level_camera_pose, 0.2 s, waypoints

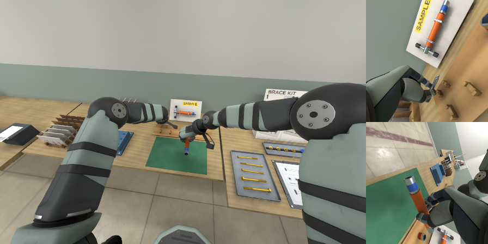R 21 483 371, 7 96 27, -99 5 9, 16, tips 12 25 105, 19 52 105, 3 54 105, -10 51 103. L -128 553 570, -27 95 17, -13 14 -98, 0, tips 12 -31 104, 14 -46 106, 5 -38 53, -8 -34 48. Base. Camera 611, 0 69 72, 100 0 0
R505621343507596527401505509016t500500500i500500500m500500500r500500500 L468638392473595517487514402000t500500500i500500500m500500500r500500500 B500500500

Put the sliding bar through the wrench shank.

R505620343507596527401505509001t502521492i499488496m500493497r500497499 L471637390486598515488513402000t501490497i502511496
